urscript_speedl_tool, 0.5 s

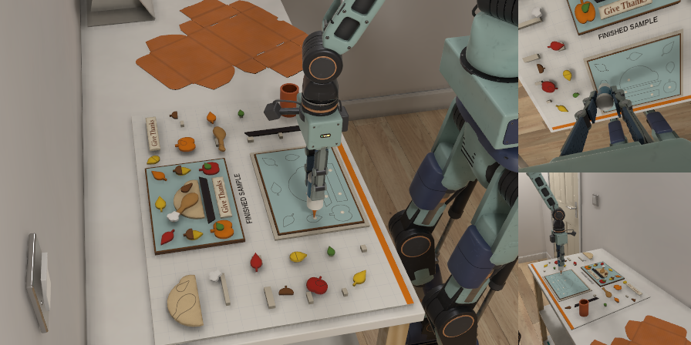R 101 910 1002, 0 100 0, -19 0 98, 30. Base. Camera 1018, 0 66 75, 100 1 0

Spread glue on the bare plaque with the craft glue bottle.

speedl(in_tool([0.061, 0.005, -0.019, 0.00, 0.00, 0.00]), a=5)
rq_move(207)
set_base([0.000, 0.000, 0.000])
